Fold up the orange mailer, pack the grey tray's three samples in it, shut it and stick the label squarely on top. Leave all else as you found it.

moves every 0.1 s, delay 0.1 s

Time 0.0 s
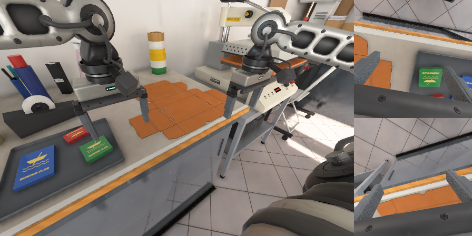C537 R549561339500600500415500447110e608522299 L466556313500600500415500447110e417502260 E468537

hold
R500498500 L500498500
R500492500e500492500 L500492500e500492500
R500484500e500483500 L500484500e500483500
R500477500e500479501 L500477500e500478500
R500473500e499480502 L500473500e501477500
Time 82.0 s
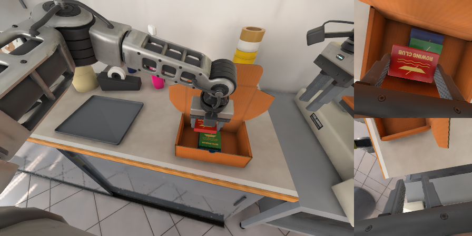C546 R583556318492600501518500598029e618513253 L528590327504597524599500483073e457518319 E514546

L509500499
hold
hold
hold
hold
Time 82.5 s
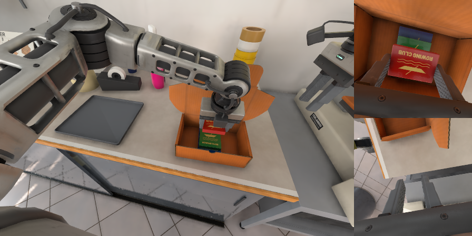C546 R583557318492600501518500598029e618513253 L531590327504597524598500483073e459519319 E514546

L500512501e503502500
L500524501
L500528500
L500525499
L500520499
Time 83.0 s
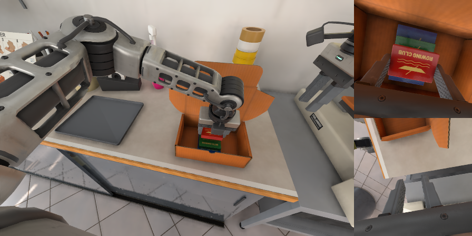C546 R583557318492600501518500598029e618514253 L531601327504597524598500483073e461524319 E514546

L500515500500500500520
L499508500
L500503500
hold
L500500500
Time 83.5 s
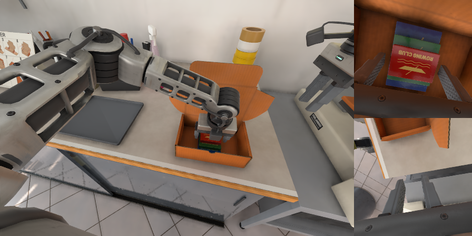C546 R583557318492600501518500598029e618514253 L531605327504597524598500483093e461527319 E514546

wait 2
L500480500
L499461500500501500496
R499500501 L496456500500503501500
R498500504 L492460500499507501487
R497500508 L483466501498516502500
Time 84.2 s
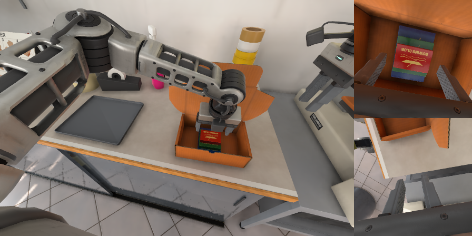C546 R583557318492600501518500598029e618514254 L529588327505597523597501477076e456517319 E514546

R495500511 L474471501497524503487
R494501513 L469474501496527504500
R494501513499500500500 L469474500496528504488
R495501513 L469475501497528504500
R495500513 L470476503497528504490
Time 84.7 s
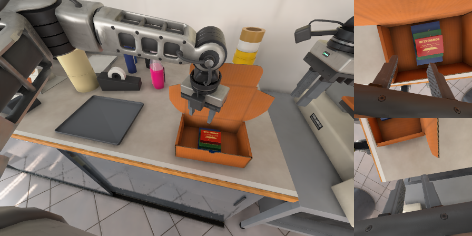C546 R580557324492600500518501598029e614513260 L515574327508599515578503437051e437511318 E514546

R494500513 L473478508497528504500
R494500513500499500500e491496510 L476480514497528503495
R495501513 L479483521497528502500
R495500513 L483486526497529501497
R495501513 L486489531498529501500
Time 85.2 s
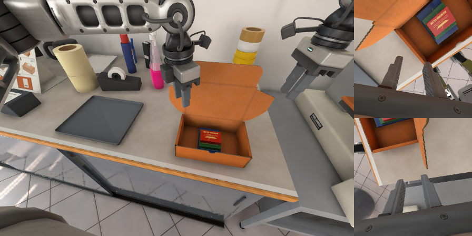C546 R577557331492600500517502598029e609512266 L501563334509599505535502406033e426512316 E514546

R495500514 L487490535498529501497e502502501
R495500513 L488491536498529500500e507500502
R495500512 L489491533499527500500
R497501507500500500500 L493495520500517500500
hold
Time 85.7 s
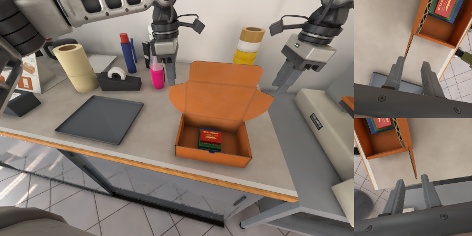C546 R574557338492600500518502598029e604512271 L495558352509600497485498401030e429513317 E514546

R500500500 L500500500
hold
R499501500 L500502501
R498510500 L501510500
R498519500 L502518499
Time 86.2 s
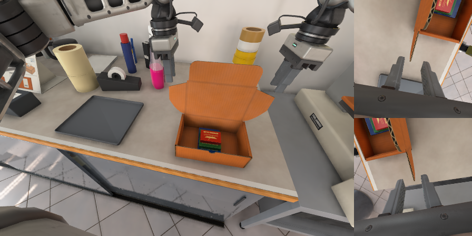C546 R574558338492600500517502598029e604513272 L494558353509600497482499402030e429513317 E514546

R498523500 L503522500
R498521500 L502521500
R499513500 L501513499
hold
L500500500
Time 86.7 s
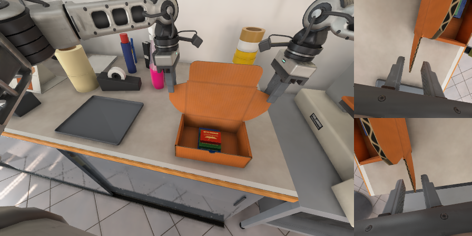C546 R573568338492600500517502598029e605517272 L495567352509600497482499402030e428517318 E514546

R500500500500500500471 L500500500500500500470
hold
hold
hold
hold
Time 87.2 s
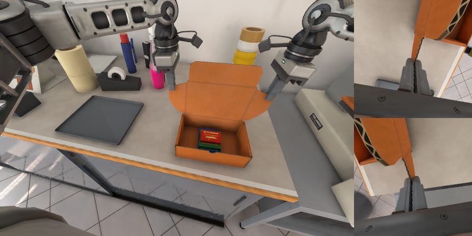C546 R573568338492600500517502598002e605516272 L495568352509600497483499402002e428517318 E514546

hold
R498500495500511500500 L501500494501489500500
R496500490501522500500 L501500489501478500500
R495500487502526500500 L501500486502474500500
R494500488502527500500 L502501486502473499500
R493500490502527501500e507494490 L503501488502473499500
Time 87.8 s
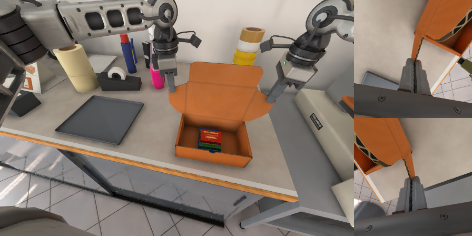C546 R572568334493600505547499588002e609516267 L495568348509600502514501401002e424516316 E514546

R492501491503527501500 L505501489502473499500
R491501493503527501500 L506502490503473498500
R490501494503527502500 L506502491503473498500
R490502495504526502500 L507502492503473497500e502493499
R489503496506526502500 L508503493504474496500e503492499
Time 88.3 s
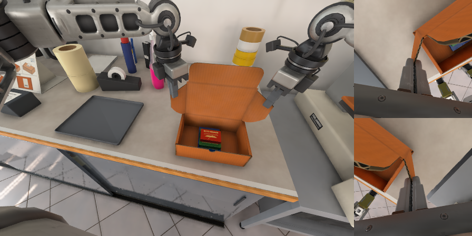C546 R568568330496599513584496554002e611513263 L497568342508599512560505420002e424513315 E514546

R489503498507526502500 L509504494505474496500
R489504499507525503500 L510504494505474496500
R489504499507525504500 L510504495505475495500
R489505500508525504500 L510505496506475494500
R489506502509525504500e499497501 L510505498507475493500
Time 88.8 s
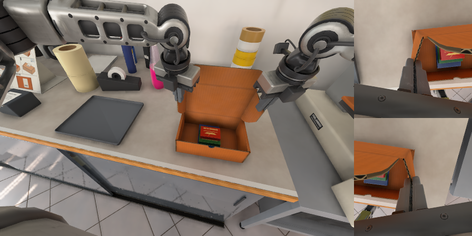C546 R562570328502597526600496508002e611512263 L502570339507596526591504459002e428511316 E514546

R490506503510523505500e498498502 L510506499508477492500
R493508503511519504500e500502501 L509507500509481493500
R495509502512514502500e500503501 L506508500510486494500
R497510501513508501500 L503510500512492495500
R499511501514503499500 L501511501513497497500
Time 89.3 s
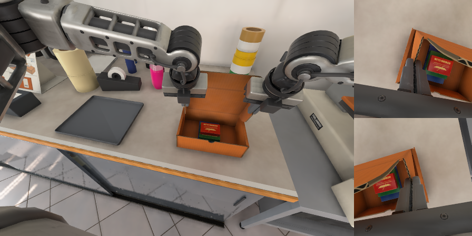C546 R558574330509589544596504473002e611512264 L506574339507589545600496493002e432511317 E514546

R501513501514500498500 L500512501514500498500
R501514500514499497500 L499512500514501498500
R501514499514499497500 L499513499514501498500
R501513500513499498500 L500512500513500498500
R501508500508500499500 L500507500508500499500
